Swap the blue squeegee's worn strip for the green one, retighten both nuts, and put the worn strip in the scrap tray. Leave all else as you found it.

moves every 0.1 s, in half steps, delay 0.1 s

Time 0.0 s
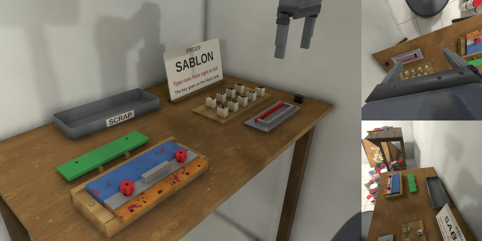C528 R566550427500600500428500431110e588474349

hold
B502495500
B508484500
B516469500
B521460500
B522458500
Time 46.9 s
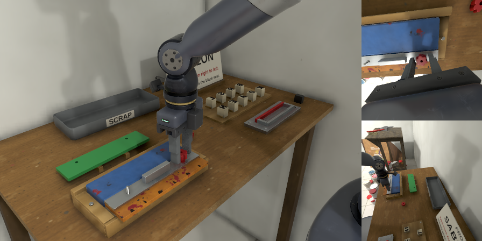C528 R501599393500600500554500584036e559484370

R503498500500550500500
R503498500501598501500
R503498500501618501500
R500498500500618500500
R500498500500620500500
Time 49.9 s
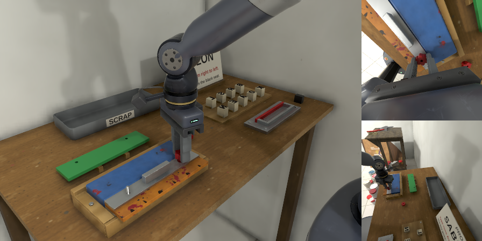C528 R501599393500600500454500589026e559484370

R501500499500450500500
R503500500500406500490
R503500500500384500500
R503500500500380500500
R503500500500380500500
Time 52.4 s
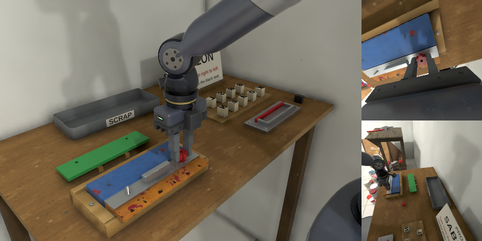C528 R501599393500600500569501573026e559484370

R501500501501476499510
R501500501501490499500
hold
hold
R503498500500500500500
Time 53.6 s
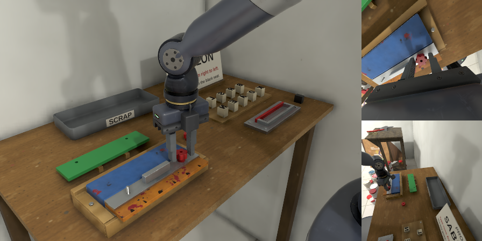C528 R501599393500600500591500541036e559484370

R503498500500620500500
R503498500501622501500
R503500500501620501500
R501500499500620500500
R501498501500620500500
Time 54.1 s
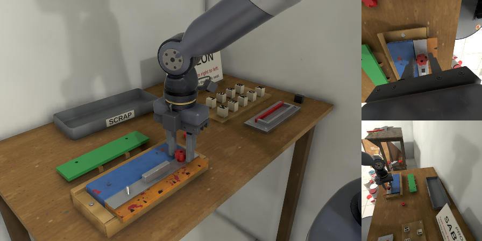C528 R501599393500600500577500436036e559484370

R501498501500620500500
R503498500501618501500
R503500500501618501500
R503500500499618501500
R503500500499620501500
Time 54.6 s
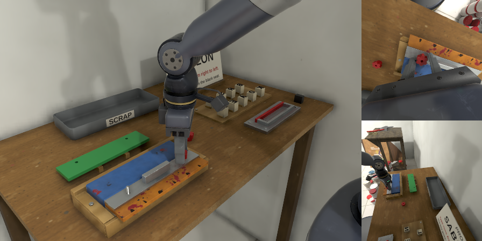C528 R501599393500600501476501403036e559484370

R500498500500620500500
R500498500500620500500
R503498500500618500500
R503500500500620500500
R503498500501620501500
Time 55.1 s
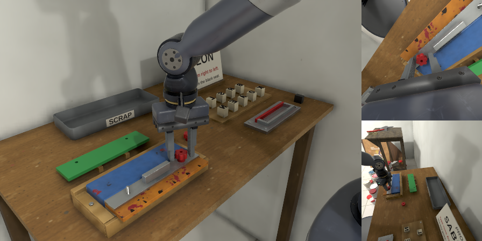C528 R501599393500600500402500479036e559484370

R503498500501620501500
R503498500500616500500
R500500500500602500500
R500500500500580500500
R503498500500550500500
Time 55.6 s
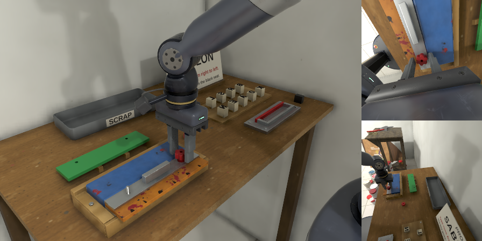C528 R501599393500600500434500576036e559484370

R503498500500524500483
R503498500501508501500
hold
R503500500500500500500
R503500500500492500500
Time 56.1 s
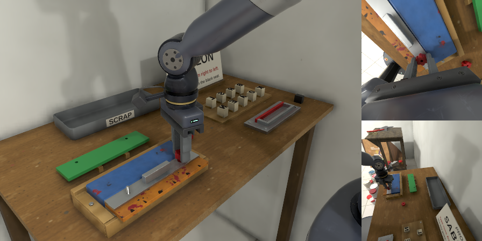C528 R501599393500600500455500589027e559484370

R503500500500454500500
R503500500500414500490
R503500500500394500500
R503500500499388499500
R503500500499390499500
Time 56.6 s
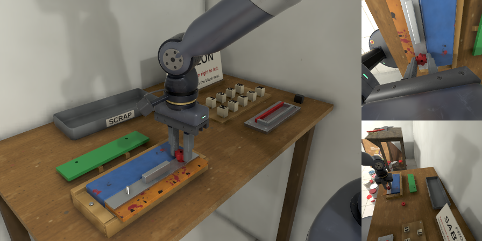C528 R501599393500600500416500554026e559484370

R503500500499390499500
R503500500499390499500
R503500500500388500500
R503500500500388500500
R503500500501388499500
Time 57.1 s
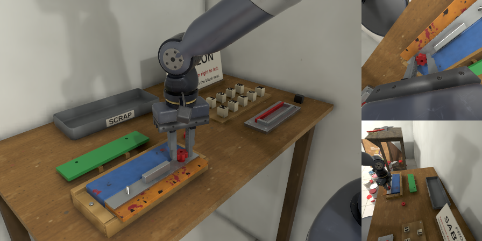C528 R501599393499600500410500456026e559484370

R503500500501390499500
R503500500501392499500
R503500500501388499500
R503498500501388499500
R503500500501390499500
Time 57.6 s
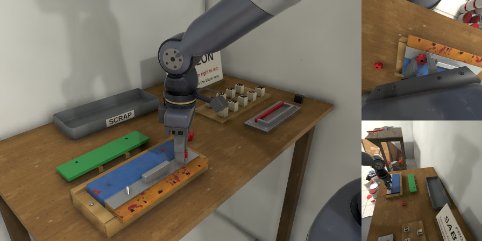C528 R501599393500600500492500400026e559484370

R503500500501390499500
R503500500501390499500
R503500500500390500500
R503498500500388500500
R503498500500388500500
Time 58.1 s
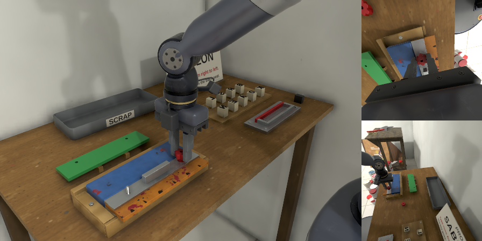C528 R501599393500600500581500442026e559484370

R503500500500390500500
R501500501500390500500
R501500501500392500500
R501500501500394500500
R501500501500408500500
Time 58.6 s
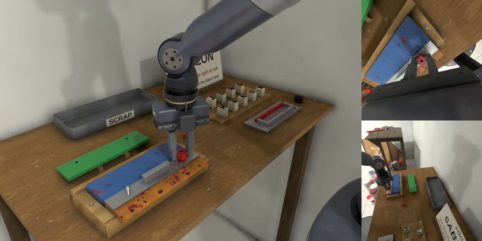C528 R501599393500600500592500540026e559484370

R501500501500424500500
R501500501500454500500
R501500501500476500510
hold
hold
